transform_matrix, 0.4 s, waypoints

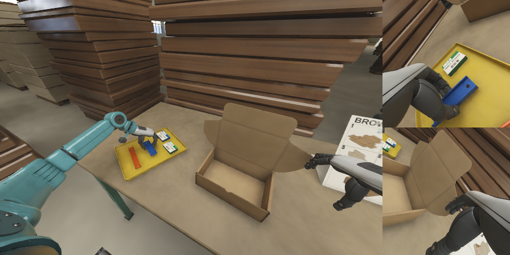R 478 -211 1012, 19 3 -98, 88 44 19, 88, tips 15 -4 125, 21 98 125, 4 99 125. L 522 441 849, 0 0 -100, -84 55 0, 29, tips 15 -21 125, 21 -66 126, 4 -65 125. Base. Head 24 37. Camera 164 36 1337, 73 33 -59, 41 -91 0
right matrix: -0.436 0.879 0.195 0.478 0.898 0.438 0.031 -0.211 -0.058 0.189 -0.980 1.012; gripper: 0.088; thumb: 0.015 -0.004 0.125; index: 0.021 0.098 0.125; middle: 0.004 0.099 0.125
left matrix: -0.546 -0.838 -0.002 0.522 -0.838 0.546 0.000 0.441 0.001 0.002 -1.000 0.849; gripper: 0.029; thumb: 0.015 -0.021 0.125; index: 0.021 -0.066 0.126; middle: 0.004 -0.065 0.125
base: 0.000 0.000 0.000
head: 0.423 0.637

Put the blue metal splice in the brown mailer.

right matrix: -0.436 0.879 0.195 0.478 0.898 0.438 0.032 -0.212 -0.058 0.189 -0.980 1.012; thumb: 0.015 -0.005 0.125; middle: 0.004 0.098 0.125
left matrix: -0.534 -0.846 -0.002 0.522 -0.846 0.534 -0.001 0.429 0.002 0.001 -1.000 0.903; gripper: 0.015; thumb: 0.016 -0.033 0.122; index: 0.021 -0.060 0.124; middle: 0.004 -0.060 0.124
